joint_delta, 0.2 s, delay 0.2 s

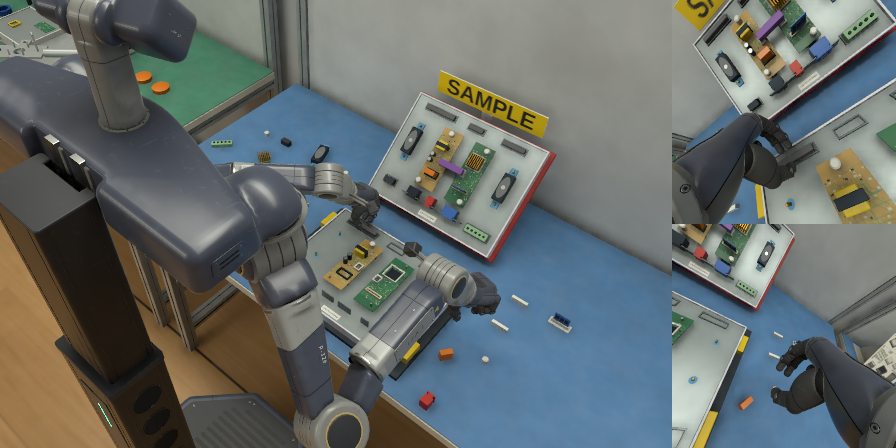R joints 105 42 -92 108 36 -65 12, 417 -403 952, 0 0 -100, 98 -21 0, 25, tips 15 27 124, 24 67 125, 6 67 125, -10 40 66, -21 39 59. L joints -5 36 -52 64 -4 -65 59, 549 -41 858, 1 -1 -100, -100 -2 -1, 19, tips 15 -29 124, 23 -64 125, 6 -64 125, -10 -41 66, -22 -40 59. Torso joints 688. Base. Camera -307 -677 1978, 52 44 -73, 65 -76 1

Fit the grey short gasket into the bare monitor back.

R500499499500499500501500t500500501l499500500 L621491487613588491304505t500503500i500497500m500498500r500500500l500501501 B500500500
